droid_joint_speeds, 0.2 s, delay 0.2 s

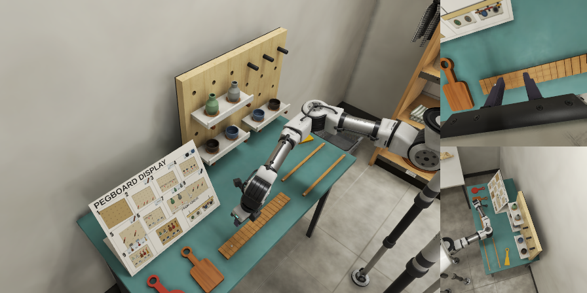R joints 11 85 -100 96 72 -84 -74, 704 304 829, 21 -7 -98, -32 -95 0, 40. Torso joints 665. Base. Camera 481 894 1801, 34 -63 -70, -88 -48 1

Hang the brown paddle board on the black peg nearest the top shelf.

[-0.12, -0.07, 0.01, -0.12, 0.00, 0.02, 0.00, 0.64, 0.000, 0.000, 0.000, 0.00]
